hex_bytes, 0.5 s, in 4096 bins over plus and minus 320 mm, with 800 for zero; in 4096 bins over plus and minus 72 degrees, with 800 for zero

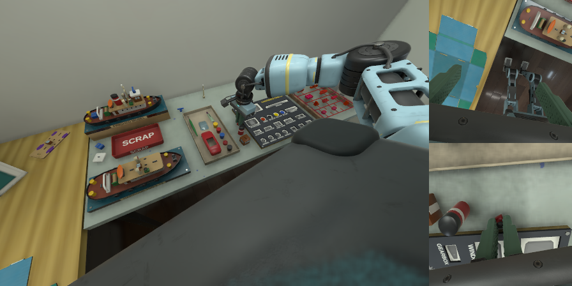R 118 496 482, 0 100 0, -55 0 84, 9. L -407 115 14, 0 100 0, 84 0 54, 110. Base. Head -32 54. Camera 517, 0 81 58, 100 0 0

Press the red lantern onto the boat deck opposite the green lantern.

86C8036C37FB805815EFA800800800800800800000800800800800800
